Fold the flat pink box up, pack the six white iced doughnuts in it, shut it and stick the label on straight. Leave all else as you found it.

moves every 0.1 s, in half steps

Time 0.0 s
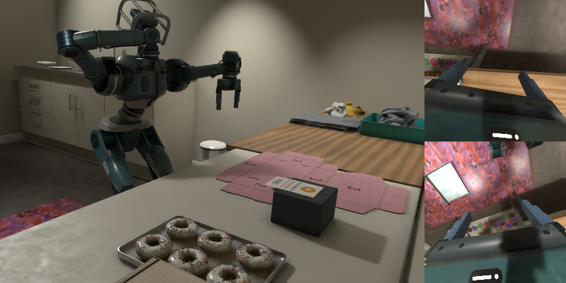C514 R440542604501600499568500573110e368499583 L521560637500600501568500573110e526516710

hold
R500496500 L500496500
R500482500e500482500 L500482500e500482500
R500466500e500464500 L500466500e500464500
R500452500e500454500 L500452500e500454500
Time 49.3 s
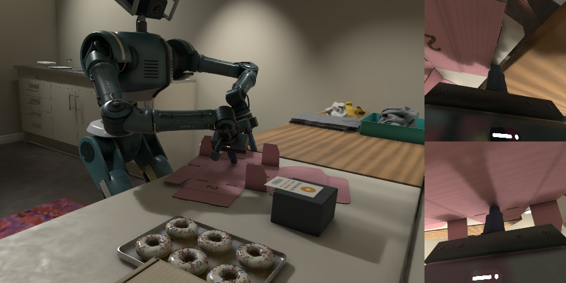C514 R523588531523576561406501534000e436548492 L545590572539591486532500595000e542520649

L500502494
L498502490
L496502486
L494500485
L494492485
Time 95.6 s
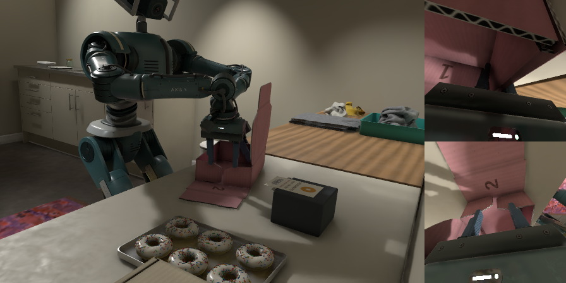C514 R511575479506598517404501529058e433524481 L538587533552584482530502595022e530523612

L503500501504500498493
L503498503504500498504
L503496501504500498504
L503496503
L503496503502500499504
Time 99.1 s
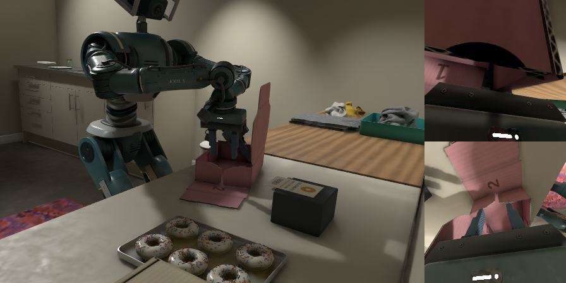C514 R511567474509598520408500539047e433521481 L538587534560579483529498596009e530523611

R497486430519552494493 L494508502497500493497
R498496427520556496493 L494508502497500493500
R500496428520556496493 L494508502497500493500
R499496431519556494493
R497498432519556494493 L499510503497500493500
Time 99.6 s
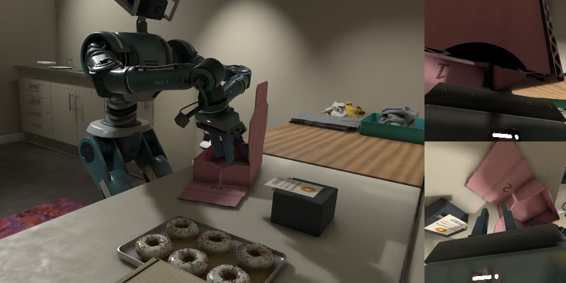C514 R510564456525592529438493578030e433520481 L538586534561577482529499596009e530523611

R496506439519556494493
R496514450519556494493
R493522457519556494493e477512492 L499510503496500495500
R491528463522556495493e469512493 L499510503494500496500
R488532470522556495494e458524492 L499510503491500495500
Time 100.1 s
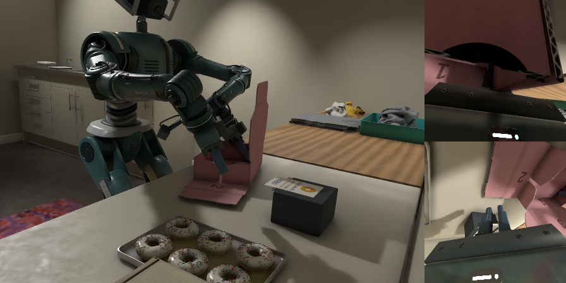C514 R509567444542586528479480596012e430522480 L538586535561577481528501596009e530523612

R489538479519554494496e447534492 L499510503491500495500
R489540483519554494497 L499510503492500497500
R488540486519552494497 L499510503492500497500
R490528491514534496500 L498508501493500494500
L498508501
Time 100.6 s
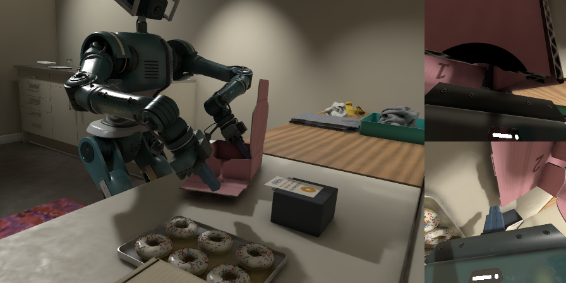C514 R505577439558580518524462589000e417530478 L538586535560577477528507596009e532524614

R502502499500502500500
hold
hold
R497518503503500501500
R495532509504500500500
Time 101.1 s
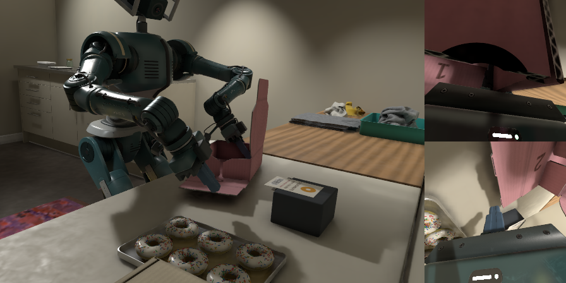C514 R505578439558580518526462589000e417530479 L538586535560577477528507596009e532524614

R497536514504500498500
R501526519504498498500
R505512522
R506500526
R506488524
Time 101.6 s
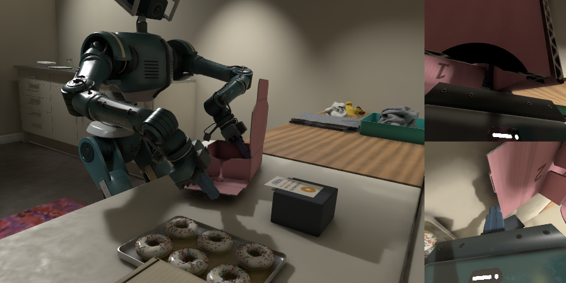C514 R505583443558579519525460588000e414533479 L538586535560577477528507596009e532524614

R506478526502500499500
R509468527504498498500
R510464528506496500508
R510464528509496501500
R511466530510498498519
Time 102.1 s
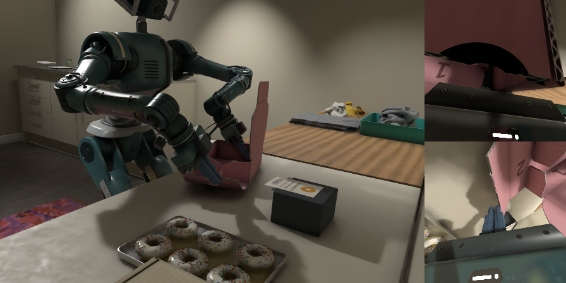C514 R506575447559578521525458587005e411531478 L537587536560577479528505596009e531524614

R511472532512498497500
R511478530514498496518
R511486530516498498500e502494499
R509498531518498497518
R511506530519500494500
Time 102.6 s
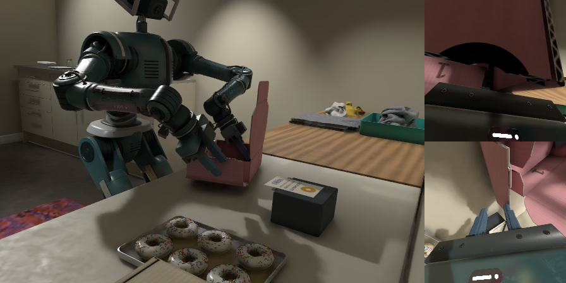C514 R508569455561573530523447582041e411530478 L537587536560577478528505596009e531524614

R511514530521500493500
R508512520514500496500
hold
R503502501
hold
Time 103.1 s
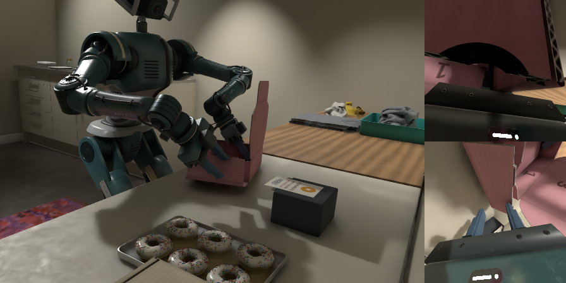C514 R510571459564568537521439576045e411532479 L537587536560577478528506596009e531524614

R501504502500500500503
R502514504504500500500
R502526504506500500505
R503532507508500499500
R506530510508500499500
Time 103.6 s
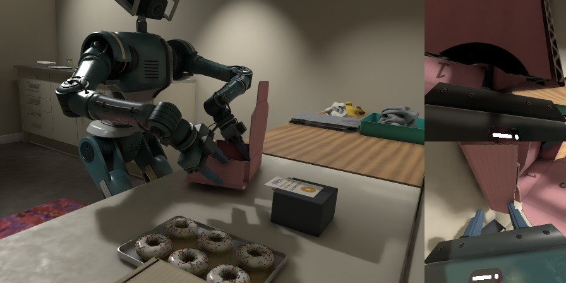C514 R510575460564566540521435573053e412534479 L537587535560577478528505596009e531524614

R511528515510500498500
R512524519512502497500
R512520519512502497500
R513516521512500497500
R510512520510500498500
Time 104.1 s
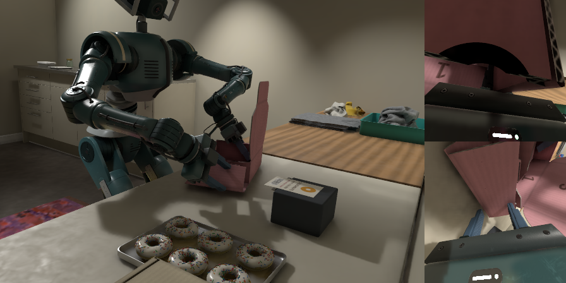C514 R512580465566560546519428566053e414539481 L537587536560577479528505596009e531524614

R508508518507500497496
R507494517502500499500
R507480517496498502500
R507474521 L500506494494502492500
R508478525504496500500 L501506491497502493500
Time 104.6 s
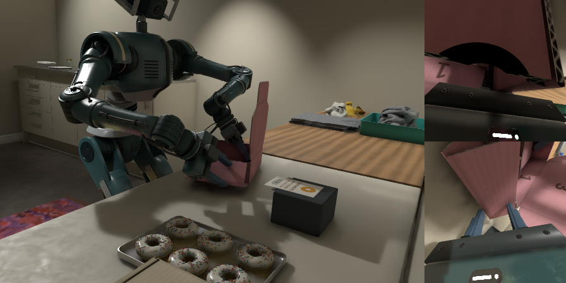C514 R513577467566560545520428567050e412538481 L537587536560577479528504596009e531524614

R510484528503498501500 L501506491497502493500
R511486530498498501500 L501506493497502493500
R511490530494498502500 L500506494497502493500
R510496528493498503497 L500506494497502493500
R512500530489498505500 L500506494497502493500
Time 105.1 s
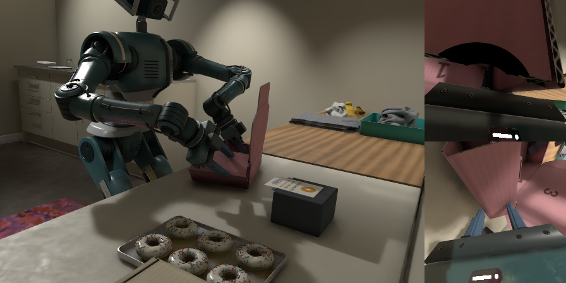C514 R514573472566563542521432570047e410536480 L537587536561577483528500596009e530524612

R516506532487500505500 L499506492499502492500
R518510534484500504500 L499506492499502492500
R518516534483500505497e501490497 L499506492499502492500
R521522535480500504500
R520524533478500505500
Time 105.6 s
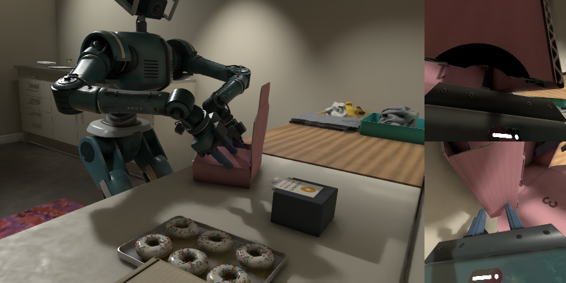C514 R517570477564571529524446580043e409532479 L537587536562577485527498596009e530524611

R514528522487498505500
R510528513497498503500
hold
hold
hold
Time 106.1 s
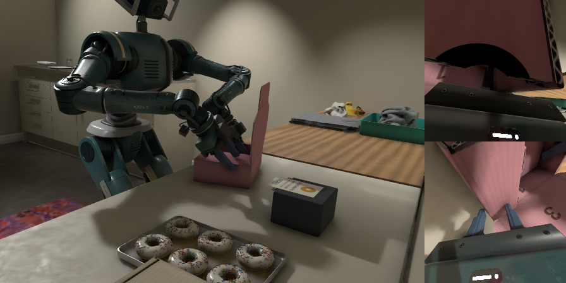C514 R519574481562574525525451584043e410533479 L537587535562577484527498596009e530523611

hold
R502502499498500501496
R506510500486500504500
R512516502472498505495
R511522500464498508500
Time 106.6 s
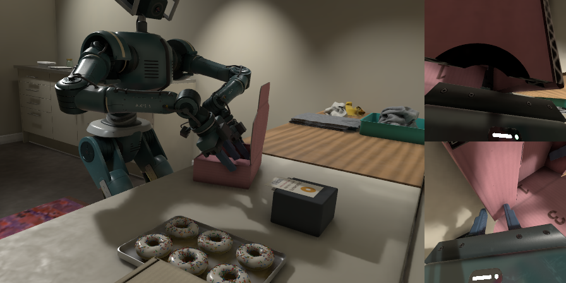C514 R520575480561577517525461588037e411532478 L537587535562577484527498596009e530523611

R506528500463498511500
R502536499465500510500
R500540500469500509500
R501544502473500509500
R502544504476500510493
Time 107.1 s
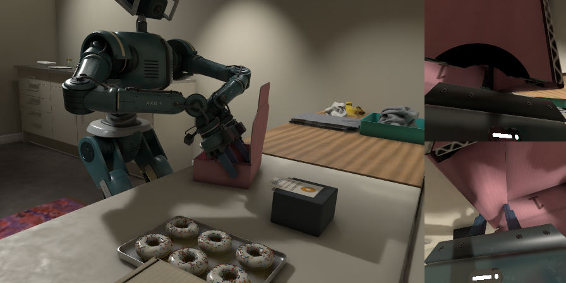C514 R521582480555583493527490596037e415532479 L537587535561577484528498596009e530523611

R500536500483500507500
R500526500491498504493
R498518501
R498514501501498502493
hold
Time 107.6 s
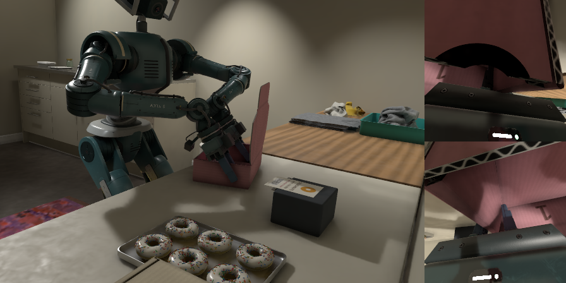C514 R521585479554583485527500596027e416534480 L537587535561577484528498596009e530523611

hold
hold
R499514503500500504493
R498512501500500504504
R498508501
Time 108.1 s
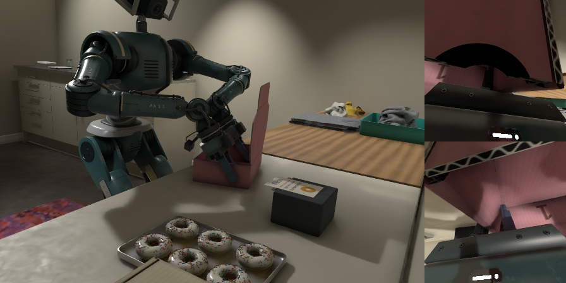C514 R521585479554583485527499596025e416534480 L537587535561577484528498596009e530523611

R497506499500498504504
R499504498
R498500496499498503500
R498498496497498503504
hold
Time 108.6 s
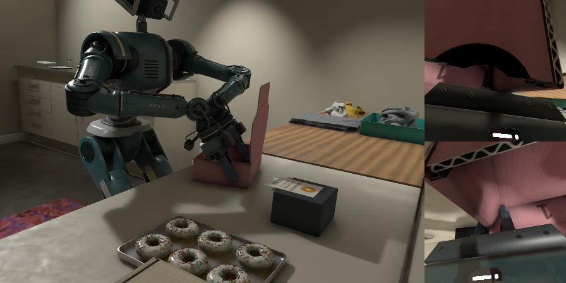C514 R520585479553584487527498596022e416533479 L537587535561577484528498596009e530523611

R499500498496498502504
hold
R499502498498500501504
hold
R502502499496498502504
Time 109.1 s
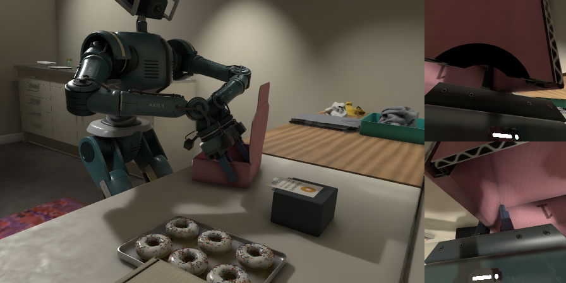C514 R520584478553584487527498596020e416533479 L537587535561577483528498596009e530523611

hold
hold
R500502500498500501504
hold
R500498500
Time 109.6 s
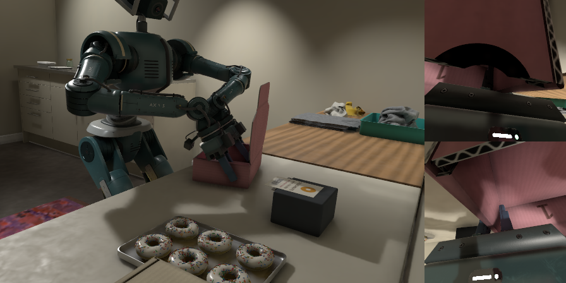C514 R520584478552584486527499596019e416533479 L537587535561577483528498596009e530523611

R501494502498498501504
hold
R503498501497498499504
L501508497
R502500504500498500504
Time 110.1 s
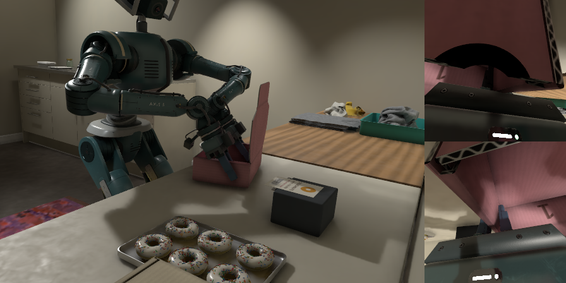C514 R520584478552584485527500596016e416533479 L537587535561577483528499596009e530523611

hold
R502500504500498500504
hold
R502496506499498498504
R502494506
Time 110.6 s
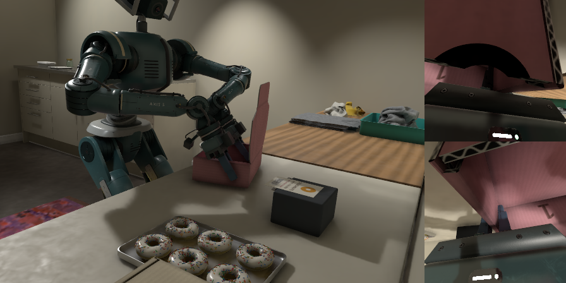C514 R520584478552584485527500596013e416533479 L537587535561577483528499596009e530523611

R504494505500498500504
hold
R503498507502498499504
R503498507
hold
R503498507503498497508
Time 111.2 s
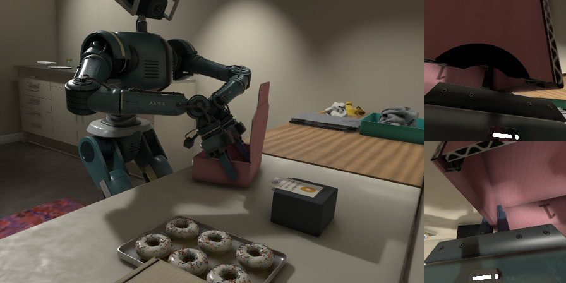C514 R520583477552584484528501596009e416533479 L537587535561577482528499596009e530523612

R499504507498498490500e486498497
R495512504496500484500
R493520503495500483500
R493522503495500487500
R493528505494500496508
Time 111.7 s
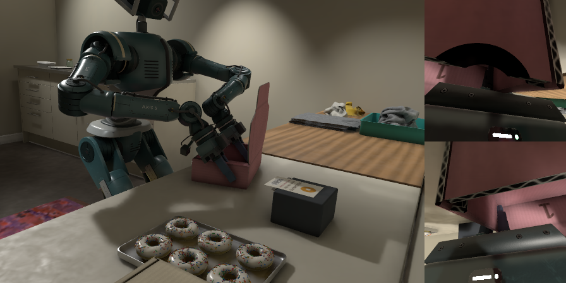C514 R519585477560577481528501596010e411534479 L537587535561577483529499596009e530523611

R493538503
R494546502495498504500
R494552502
R494554502494500502508
R494556500496500502509
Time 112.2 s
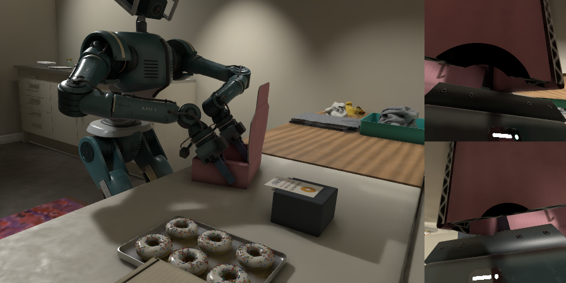C514 R519586477561577480528503596011e411534479 L537587535561577483529499596009e530524611

R496554500492502501500
R495552498489502500510
R496552495487502501500
R496552495487502499507
R496550495484502498500
